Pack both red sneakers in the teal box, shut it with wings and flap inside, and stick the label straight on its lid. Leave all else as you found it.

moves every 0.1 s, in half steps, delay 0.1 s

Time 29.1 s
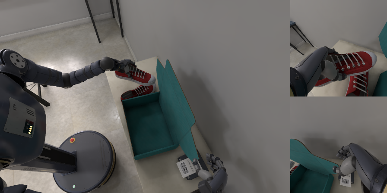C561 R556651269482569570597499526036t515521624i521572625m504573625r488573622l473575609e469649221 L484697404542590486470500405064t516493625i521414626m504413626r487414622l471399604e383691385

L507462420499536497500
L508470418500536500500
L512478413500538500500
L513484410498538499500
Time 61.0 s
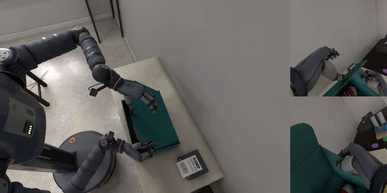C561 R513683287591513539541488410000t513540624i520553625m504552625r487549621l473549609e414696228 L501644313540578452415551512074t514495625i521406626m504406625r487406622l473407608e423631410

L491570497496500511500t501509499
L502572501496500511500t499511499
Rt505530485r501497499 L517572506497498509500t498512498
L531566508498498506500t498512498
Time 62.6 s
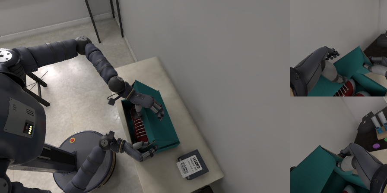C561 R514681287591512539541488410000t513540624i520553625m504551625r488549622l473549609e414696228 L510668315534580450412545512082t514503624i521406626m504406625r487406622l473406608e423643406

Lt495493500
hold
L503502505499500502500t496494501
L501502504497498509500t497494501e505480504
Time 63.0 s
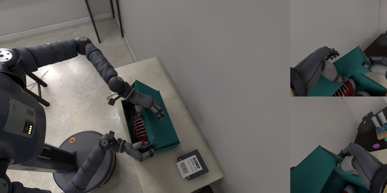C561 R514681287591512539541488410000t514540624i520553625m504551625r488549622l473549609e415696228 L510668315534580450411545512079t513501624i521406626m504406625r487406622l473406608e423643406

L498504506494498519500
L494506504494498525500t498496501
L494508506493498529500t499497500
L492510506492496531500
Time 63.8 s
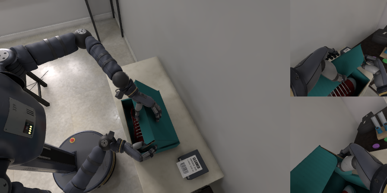C561 R513682287591513539541488410000t514538624i520554626m504552626r488550622l473549609e414697228 L506671316507582443401513506077t514499625i521406626m504406625r487406622l473406607e426632407

R483512494t500501499i500500499m500500499r500501500l500501500 L499502502499500502500
R468518489t500499500i500501500m500501500r500501500l500502500 Lt498500500
R452526478t500492500i500508500m500509500r501507499l499510500
R443532462t500486500i500512500m500512500r500514500l499518500
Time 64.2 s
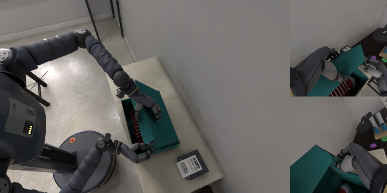C561 R508685285591513540541488410004t514536624i520556625m504554625r488552621l473552609e411697226 L506671316505582442401510506079t515500625i521406626m504405625r487406622l473406607e427631407

R451530444t501490500m500511500r500511500e456486435 L498504499501500496500
R472524425t501497500i501505500r499509501e471476423 L492510497502500494500t497500499
R495518418498500499500l500503500e483472423 L483522494506500489500
R514516427492498499500 L473536491508500482500m500501500
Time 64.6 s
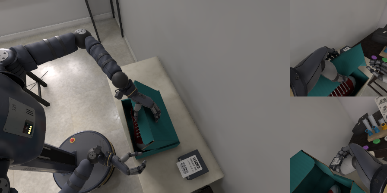C561 R500690271591513540541487410026t515526624i521567625m504567625r488566622l472569609e402694213 L505672316508582443401513506080t515501624i521406626m504405625r487406622l473406607e426632407

R524516447482496498500r500501500l500501500 L468546489508500475500
R529518470474494496500 L465550491509500472500t497498500
R532518487468492494500 L467552491512498470500e465574497
R531518495468492496500 L472552491512498470500t497497501m500502500r501500500
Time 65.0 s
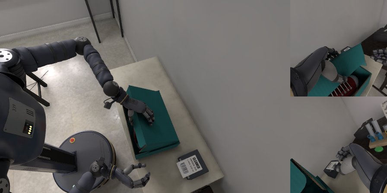C561 R505694262590517541544473414026t515526624i521567625m504567625r487568622l473570609e403689202 L498681314523583449405531507082t515502624i521405626m504405625r487405622l473406607e421644408

R526516498472494497500 L477544492508500475500
R517512499480496498500 L485532495506500483500
R510506501488496498500 L492520499504500489500i499500499
L496510499t499497500i499500500r499502500l500501500
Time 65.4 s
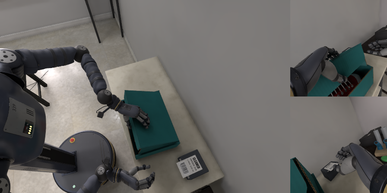C561 R509697261588522541547457423026t515526624i521567625m504567625r487568622l473570609e407687200 L494689312537581454411545509081t515502624i521405626m504405625r488405622l473406607e414657406

Lt500494500i500502500r499505500l500502501
Lt500492501i500503501m500503500
Li500504501r500501500l499500500
R504502499498500499500 L498506499501500496500t500496500i500502500m500502500
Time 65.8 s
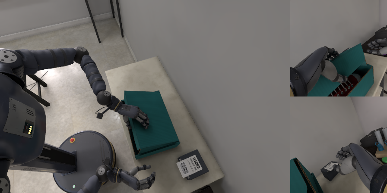C561 R510697261588522542547456424026t515526624i521567625m504567625r487568622l473570609e407686199 L494690312538581455412546509079t515500625i521406626m504405625r487407621l473409608e413659406

R509506499492498499500 L496518499503500492500t499498500i500501500m500503500
R515510499484496497500 L492528497504500487500t499498500
R523516499474494496500 L490536499508498484500m500501500
R530518499468492496500 L490538499506498487500t498498500
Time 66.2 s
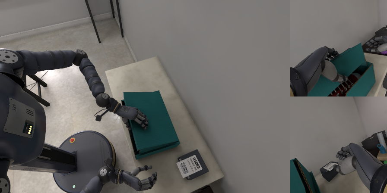C561 R512699261588524541548449429026t515526624i521567625m504567625r487568622l473570609e409686199 L493693312544579457416553510079t516500624i521406626m504406625r487407621l472409609e410663405

R532520498464490494500e533484488 L494534498501500498500t498499500i500501500e488518492
R535522497464490494500 L498524499496500511500i500500499
R535522497464490494500 L500512500494500525500i500499500
R535522497464490494500 L501506503491500533500i500499500
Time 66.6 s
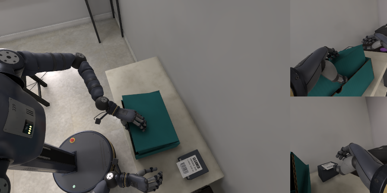C561 R519704260586532540550430448026t515526624i521567625m504567625r487568622l473570609e415683197 L491699311543580457415551510081t515502624i521407625m504405625r488406621l472409609e407668403

R534522499463490496500 L503500503490500537500t499498500
R534522499461492496500 L504502501489500539500
R534522499462492494500 L504504501489500539500t500498500
R535522497464490494500 L506508502490500537500r500499500l500495498e537446504
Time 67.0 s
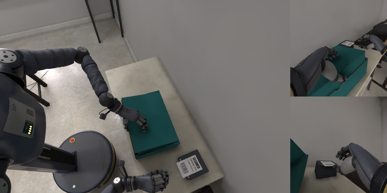C561 R526709260585539535549417474026t515526624i521567625m504567625r487568622l473570609e421681197 L491700311521585451404528507079t515501624i521406625m504406625r488406621l472409609e414659405

R532522498464490494500 L509512503490500537500
R532520498464490494500 L513514504491500533500t500499500i500502500m500501500r499501500l500501500
R532520498466490495500 L513512504492500525500t500499500i500501500m500499500r499499501l500501501
R526516498472492497500 L509506503494500517500t500501500i500499500l500499500
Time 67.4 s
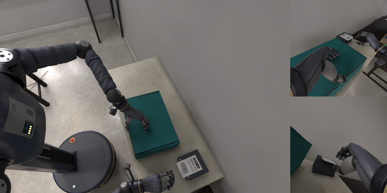C561 R534714259584544530546411501026t515526624i521567625m504567625r487568622l473570609e428679198 L492702312500584445400504506078t515500624i521407625m504407625r488407621l472407608e421648405

R517512499480496498500 L504502501i500499500l500497499
R508506501488498498500 Lr499498500
R504502501
hold
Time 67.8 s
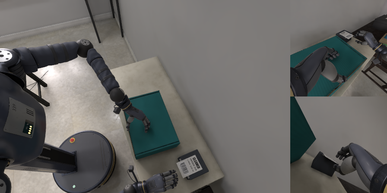C561 R537716259584546527544411514026t515526624i521567625m504567625r487568622l473570609e432677199 L493702312496583444400499506080t515501624i521406625m504406625r488405622l472404607e424645404

Lr499499500
hold
R504500501 L500496500r499499499
R513502506 L500490500
R526504511 L503482505t500496500i500501500m500501500r500504500l500503501
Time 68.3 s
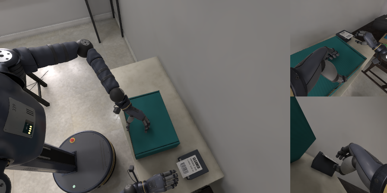C561 R538716259584546527544411514026t515526624i521567625m504567625r487568622l473570609e432677199 L493702312496583444400499506080t515501624i521406625m504406625r487405621l472404607e424645404

R537506514 L504476512501500498500t501488501i500505501m500503500
R541506516t500502500i500499500r500498500l500498500 L506476521499502496500t500493500i500505500m500505500r500506500l500503501
R537502514t500508498i500496499m500498499 L507480530499502496500i500504500m500505500r500505500l500504502e494474519
R528500511t500503500i500499500m500499500 L509484537502502494500t500497500i500503500m500505500r500505500l500508501
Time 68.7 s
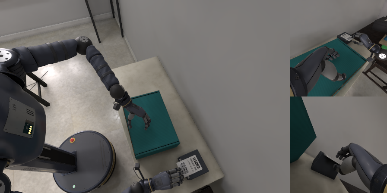C561 R546717262584546527544411514024t515528624i521566625m504567625r487567622l473569609e437678205 L494697315497583444400501507067t515492624i521411626m504409625r487410621l472408608e423642406

R519500506t501507498i500496499m500498499 L512488540502502494500t500496500i500504500m500505500r500505500
R509500503t500501501i500497501m500496501r500494500l500495500 L512490540502502494500t500495500i500510500m500506500r500505500l500505500
L513492544502502494500t500496500i500504500m500505500r500505500l500504500
R500500500t499500501i500497500m500496500r500494500l500495500 L513494544503502492500t500496500i500505500m500510500r500505500l500506500
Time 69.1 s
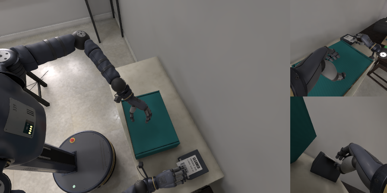C561 R549718264584546527544411514015t516533624i521562625m504564625r487563622l473565609e441678209 L497695324500583445400505508056t515488624i521419626m504416625r487417621l472416609e421637411

Rt500503501i500494500m500495500r500494500l500495500 L513492544501502492500t500496500i500505500m500505500r500505500l500505500
Rt500504500i500494500m500495500r500494500l500495500 L513492544500504494500t500490500i500511500m500510500r500507500l500505500
Rt500505500i500495500m500495500r500494500l500495500 L513492544502502494500t500492499i500504499m500501499r500506500
Rt500505500i500494500m500495500r500495500l500495500 L513492542503502492500t500499500i500503500m500502500r500502500l500503500e492472512
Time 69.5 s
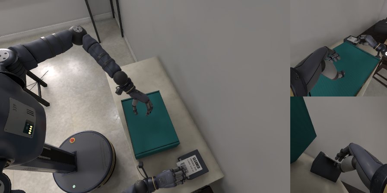C561 R549718264584547527544411514006t515536625i521556626m504558625r487555622l473559609e441678209 L500693334503584446401510510039t515481624i521427626m504426625r487424622l472423609e418633414

Rt500505500i500495500m500495500l500495500 L512494542502502494500t500497500i500505500m500504500r500505500l500505500
Rt500505500m500495500 L508494532501502496500i500504500m500504500r500505500l500505500
Rt501512496i499493497m500498499r500496499l500495500 L505498516i500505500m500504500r500505500l500505500
Rt503524489i499487494m500496497 Lt500496500m500504500r500504500
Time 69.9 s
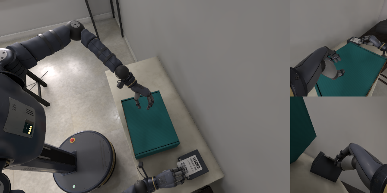C561 R549717264584546527544411514000t515539625i521553626m504553626r487552622l473553609e441678209 L502692341505584447402514512032t515477624i521431625m504429625r487430622l472429609e416627417

Rt504533482i498482491m501493495r501494497
Rt504530483r502493497 Lt500495499i500504499m500501500
Rt504531484i497481491m500491496l500499500 Lt501486496i500508498m500503499
Rm500492496 Lt500499500i500501500m499500500
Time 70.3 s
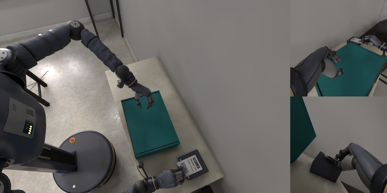C561 R550717263585546527544411514000t516541624i524551625m505552624r487551622l473550609e441678209 L502692342505584447402514512022t515472624i521436625m504433625r487433621l472431609e416627417

R497498501r501494497 L501498504501500498500t500495500i500502500m500502500
R496492499 L503496511t499503501i500499500m500500501r500504500l500504500
R492478497 L506496521499502496500t501491498i500506499m500503500
R487466496 L508494528500502494500t500500501i500502501m500504500r500505500l500505500
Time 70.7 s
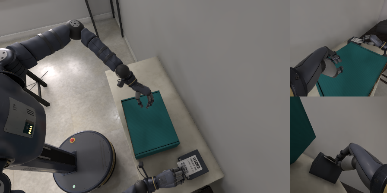C561 R549716264584546527544411514000t515542624i520552626m505552624r488549621l473549609e441678209 L503691343506584447402515512016t515467623i521438624m504434625r487435622l472433609e416627417

R481450494 L509494537502502494500i500502501m500505500r500505500l500505500
R480438491i499480490r500499500 L510492539502502494500t499502502i500503501m500504501r500505500l500505500
R478428491 L510494539502502494500t499498501i500505500m500505500r500505500l500505500
R474422489 L508496534t500496500i500506500m500505500r500505500l500505500
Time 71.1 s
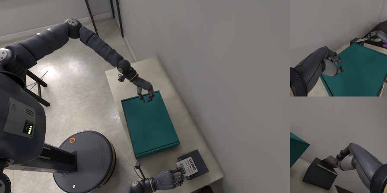C561 R545705262584547527545412514000t515543623i520552626m505553625r488546620l473549609e436676201 L505690351509584447403519514010t515466624i521442626m504440626r487442622l472439609e414626419

R473416491r500499500 L507496523501502496500t500495500i500506500m500506500r500505500l500505500
R475420492 L504496514t500495500m500505500r500505500l500505500
R482438492 L502498507t500495500m500505500
R487462496 Lt500497499i500503499m500502499
